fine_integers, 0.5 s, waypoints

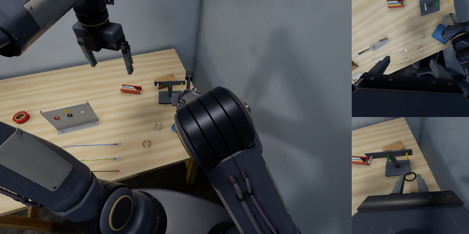R 554 132 114, 68 23 -69, 32 -95 1, 33. L 400 324 361, 0 0 -100, 0 -100 0, 110. Camera 42 22 705, 55 16 -82, 28 -96 0
55380,13210,11442,-27457,-4565,-11685,3321,39973,32397,36057,31395,-1,-30,11000

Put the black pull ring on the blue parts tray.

47538,8887,8106,-30516,-5088,-3148,0,39970,32410,36064,31410,2,-20,11000
